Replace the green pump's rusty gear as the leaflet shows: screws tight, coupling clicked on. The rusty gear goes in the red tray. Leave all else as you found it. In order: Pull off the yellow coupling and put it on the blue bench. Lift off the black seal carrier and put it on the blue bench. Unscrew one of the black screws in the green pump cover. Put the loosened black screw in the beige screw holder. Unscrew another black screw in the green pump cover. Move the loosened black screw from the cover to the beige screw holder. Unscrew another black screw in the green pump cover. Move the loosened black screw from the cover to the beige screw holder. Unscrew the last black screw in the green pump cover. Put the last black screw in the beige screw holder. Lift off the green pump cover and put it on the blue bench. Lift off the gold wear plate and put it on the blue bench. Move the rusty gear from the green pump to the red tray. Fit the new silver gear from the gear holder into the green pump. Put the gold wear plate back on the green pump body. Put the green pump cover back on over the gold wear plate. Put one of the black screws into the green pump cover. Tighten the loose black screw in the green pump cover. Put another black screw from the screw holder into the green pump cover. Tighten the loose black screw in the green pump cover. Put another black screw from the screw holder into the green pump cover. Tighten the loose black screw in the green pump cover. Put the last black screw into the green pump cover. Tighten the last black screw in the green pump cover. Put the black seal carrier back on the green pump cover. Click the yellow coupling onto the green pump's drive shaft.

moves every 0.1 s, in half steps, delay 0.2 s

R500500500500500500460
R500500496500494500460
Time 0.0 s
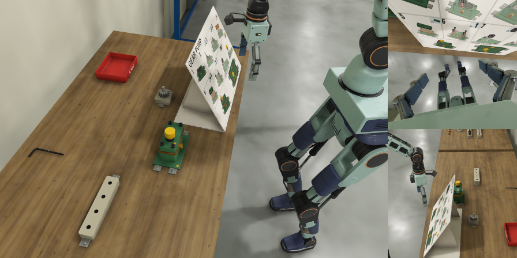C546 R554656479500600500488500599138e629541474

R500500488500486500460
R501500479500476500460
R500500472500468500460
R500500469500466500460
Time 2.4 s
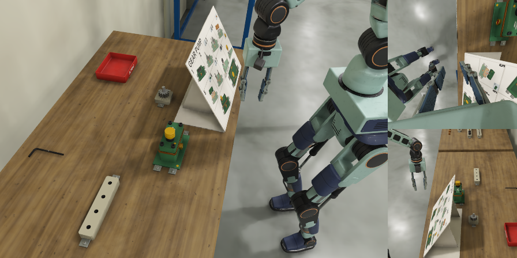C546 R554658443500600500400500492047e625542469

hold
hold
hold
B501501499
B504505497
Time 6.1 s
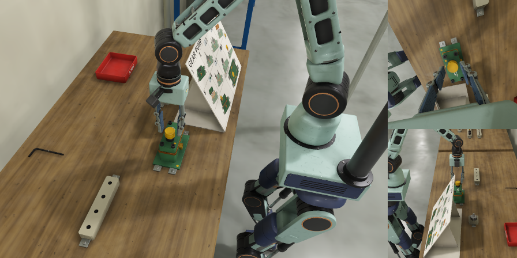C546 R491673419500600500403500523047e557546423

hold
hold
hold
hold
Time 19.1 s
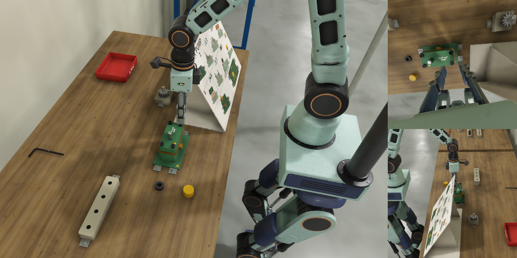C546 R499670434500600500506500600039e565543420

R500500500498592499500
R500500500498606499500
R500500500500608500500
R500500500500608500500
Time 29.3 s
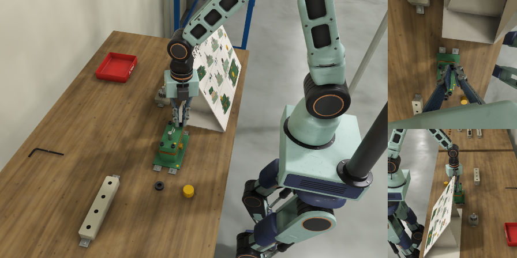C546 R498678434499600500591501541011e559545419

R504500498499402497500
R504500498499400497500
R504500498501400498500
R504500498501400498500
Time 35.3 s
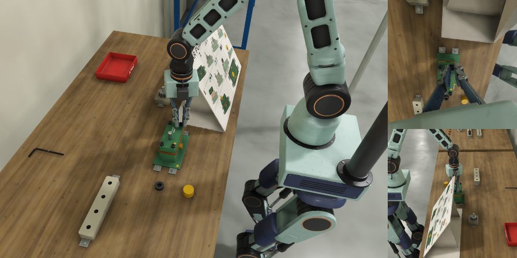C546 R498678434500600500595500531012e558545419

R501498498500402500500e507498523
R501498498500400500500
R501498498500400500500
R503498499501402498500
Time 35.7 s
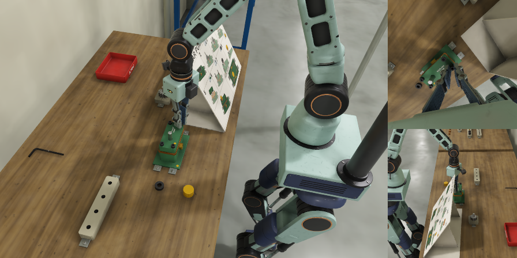C546 R498678434500600500541500591012e559545423

R503498499501400498500
R503498499500402500500
R503498499500400500500
R503498499502404501500
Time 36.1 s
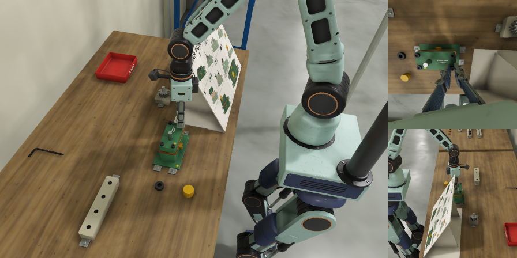C546 R498678434500600500467500594012e560546427

R503498499502436501500
hold
hold
R502498501500500500510
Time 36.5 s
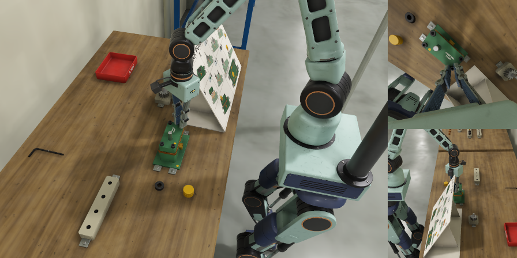C546 R498678434499600500427500568012e561546429

R502498501500500500507
R500500500500502500500
hold
R500500500500504500500
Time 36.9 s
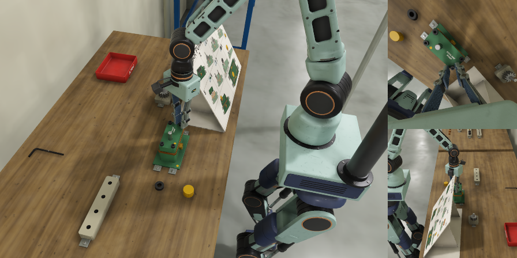C546 R499678434499600500427500568019e561546429

R500500500500534500500
R500500500500574500500
R497500501500594500500
R500500500498598499500
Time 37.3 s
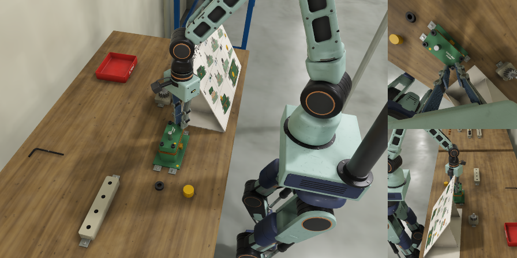C546 R499678434500600500441500580019e560546427

R500500500498598499500
R500500500500598500500
R500500500500598500500
R500500500500598500500
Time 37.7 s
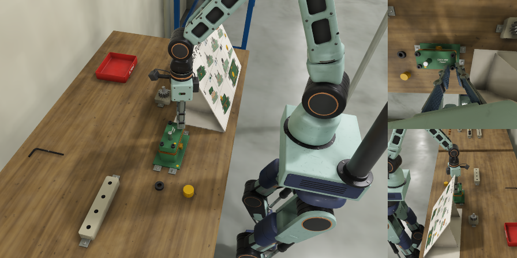C546 R498678434500600500511500599019e559545423

R500500500500598500500
R500500500500598500500
R500500500500600500500
R500500500500596500500
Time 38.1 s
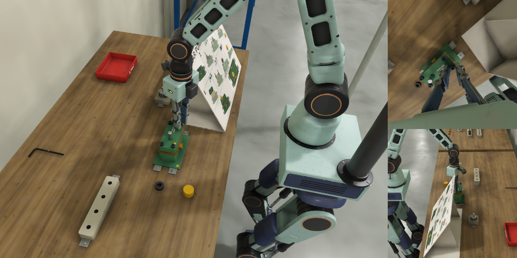C546 R498678434500600500577500564019e558545420

R500502500499598502500
R502502501499598502500
R502500501500598500500
R500500500500598500500e497500489
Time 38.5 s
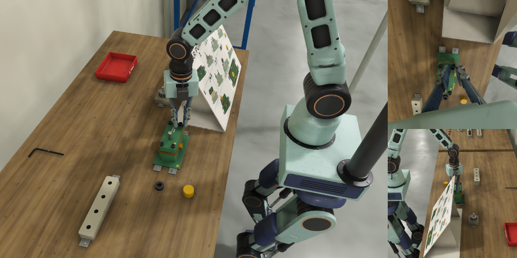C546 R498678434500600500599500485019e557545416

R500500500500598500500
R502500501500600500500
R500500500500598500500
R500500500500596500500
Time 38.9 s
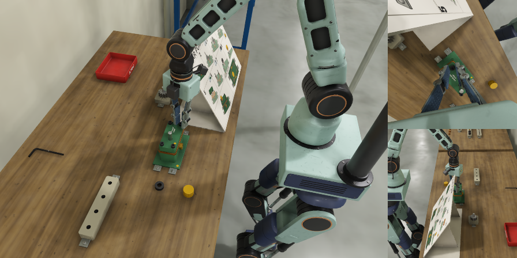C546 R498678434500600500562500422019e557546413

R498500499500566500500
hold
R500500500500504500500
hold
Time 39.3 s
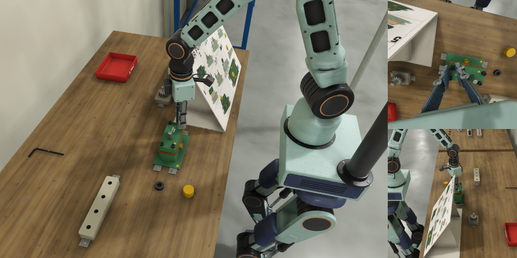C546 R498678433500600500519500402019e556546410

R502500501500500500481
hold
hold
hold
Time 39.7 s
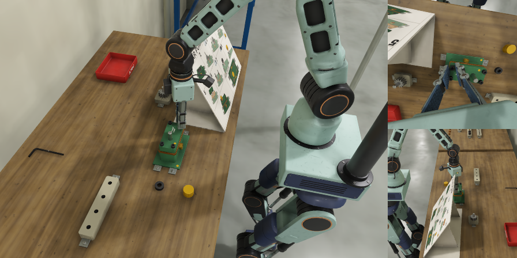C546 R498678434500600500518500402015e556546410

hold
hold
R500500500500496500500
R500500500500466500500
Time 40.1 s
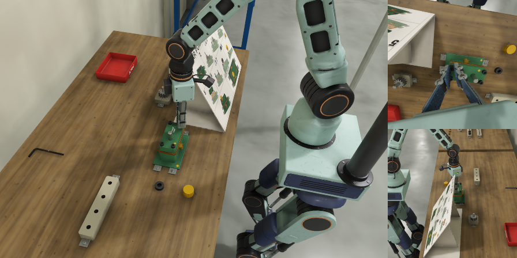C546 R498678434500600500518500402012e556546410

R500498500500426500500
R500498500500406500500
R498498499500402500500
R498498499500400500500
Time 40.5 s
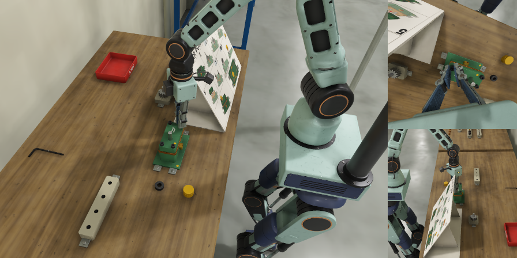C546 R498678434500600500560500420012e556546413

R498498499500402500500
R498498499500400500500
R501498498500400500500
R501498498500402500500
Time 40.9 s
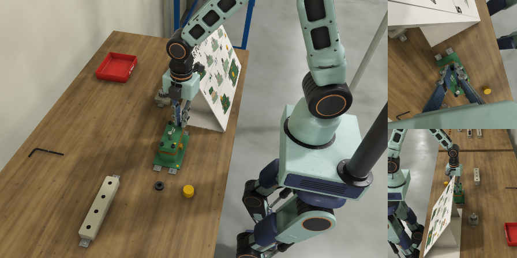C546 R498678434500600500599500485012e557545416

R501498498500402500500
R501498498500402500500
R501498498500400500500
R501498498500400500500
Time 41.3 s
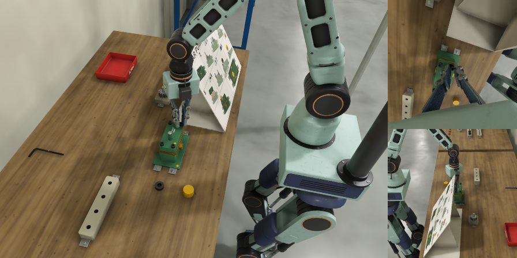C546 R498678434500600500583500556012e558545420

R501498498500400500500
R501498498500402500500
R501498498500402500500
R501498498502402501500
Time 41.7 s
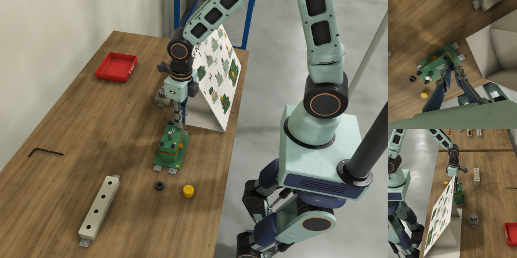C546 R498678434500600500521500598012e559545424

R503498499502400501500
R503498499501400498500
R502498501501406498500
R502498501500436500500e506502518
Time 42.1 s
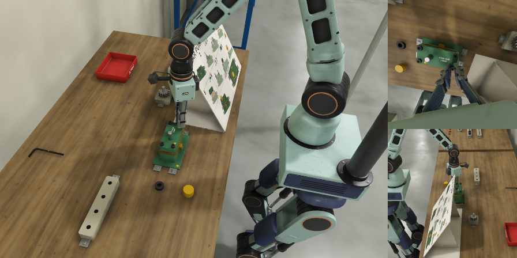C546 R498678434499600500456500590012e560546427

hold
R500498500500496500500
hold
hold
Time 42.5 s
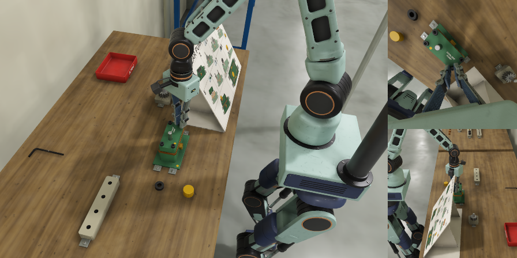C546 R498678434500600500426500567012e560546430

hold
hold
R502496501
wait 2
R502496501502500501510
R502496501502500501507
R502496501500500500500
hold
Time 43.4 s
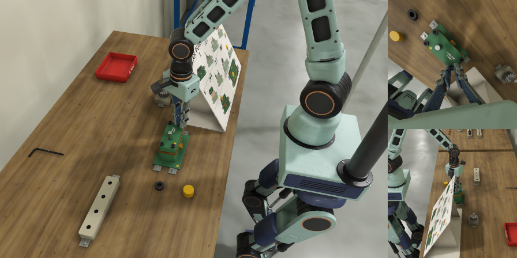C546 R498678434499600500426500567013e561546429

R501498498500516500500
R498500499500554500500
R500502500498586499500
R500500500498598499500
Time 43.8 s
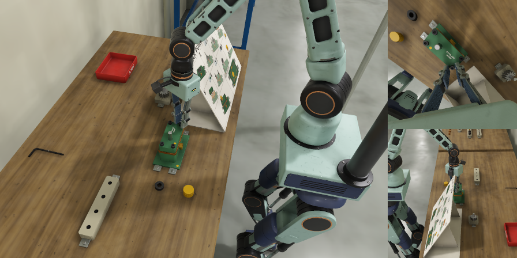C546 R498678434499600500434500575019e561546428

R500500500500598500500
R500500500500600500500
R500502500500598500500
R500500500500600500500
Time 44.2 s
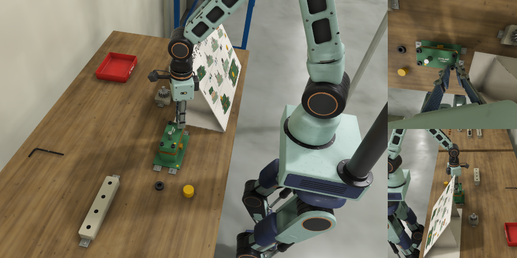C546 R498678434500600500501500600019e560545424

R500500500500598500500
R500500500500598500500
R500500500499600502500
R500500500499598502500
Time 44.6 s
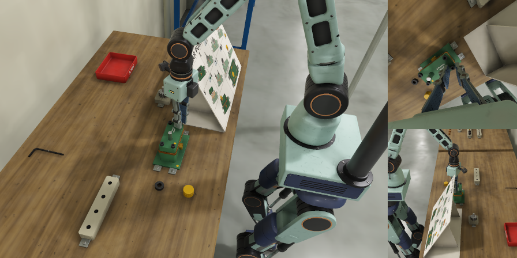C546 R498678434500600500570500572019e559545420

R502500501500598500500
R500500500498600499500
R500500500500598500500
R500500500500598500500
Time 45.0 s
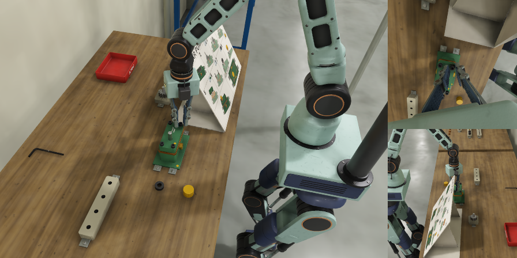C546 R498678434500600500600500495019e558545417

R500500500500598500500
R500500500500600500500
R500502500500598500500e499500490
R500502500500598500500
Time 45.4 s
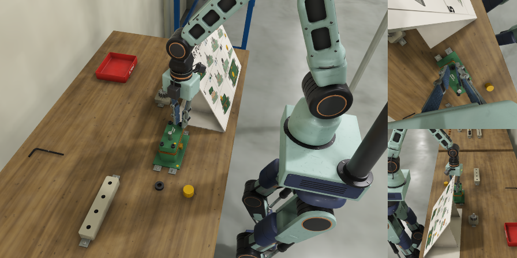C546 R498678434500600500576500435019e557546413

R502500501500582500500
R500498500500544500500
R500500500
hold
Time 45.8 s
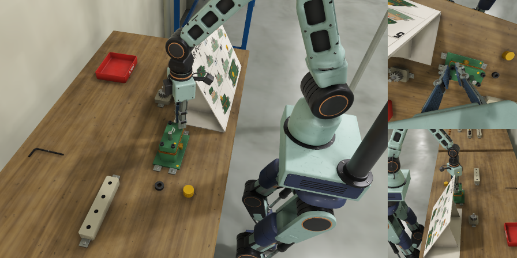C546 R498678434500600500519500402019e556546411

hold
hold
hold
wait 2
R500500500500500500481
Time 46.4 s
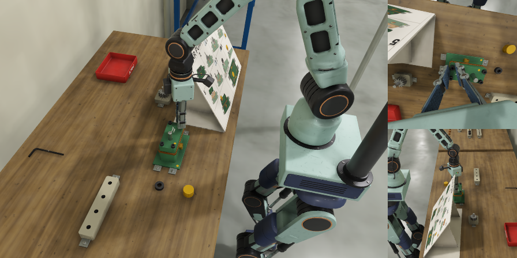C546 R498678434500600500519500402019e556546411

hold
hold
R500502500
hold
hold
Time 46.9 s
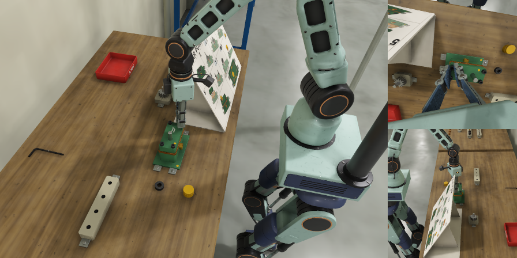C546 R498678434500600500519500402011e556546411

R500502500500484500500
R500502500500446500500
R500502500500414500500
R500502500500402500500
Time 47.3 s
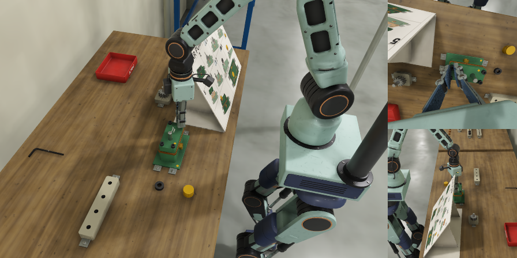C546 R498678434500600500529500404011e556546411

R500502500500400500500
R500502500500400500500
R500502500500398500500
R500502500500398500500
